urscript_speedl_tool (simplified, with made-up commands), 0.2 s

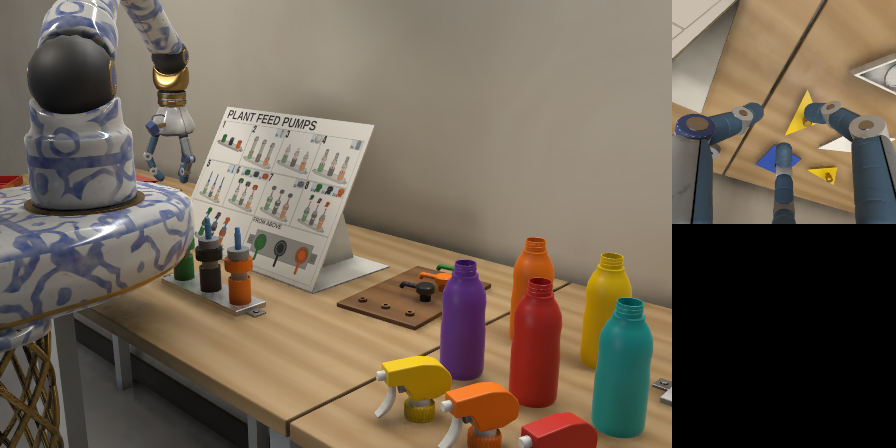R -352 316 1556, -3 100 3, -71 -4 71, 45, tips 0 -31 147, 26 15 147, -26 15 146. Base. Camera 435, 0 27 96, 100 1 0

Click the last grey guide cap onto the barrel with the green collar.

speedl(in_tool([-0.088, 0.004, 0.007, -0.10, -0.03, 0.73]), a=5)
rq_move(175)
set_thumb([0.000, 0.000, 0.000])
set_index([0.000, 0.000, 0.000])
set_middle([0.000, 0.000, 0.000])
set_base([0.000, 0.000, 0.00])
